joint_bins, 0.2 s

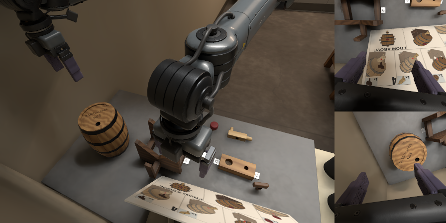R joints 16 -2 2 87 -13 -103 12, 521 -229 1154, 0 0 -100, 2 100 0, 94. L joints 22 -2 -5 67 1 -90 4, 558 201 1085, 0 0 -100, 0 100 0, 94. Torso joints 786. Base. Camera 703 295 1455, -50 -41 -76, -55 83 -9

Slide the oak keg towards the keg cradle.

131 130 114 110 143 143 153 195 128 128 128 128 128 128 128 255 128 128 128 128
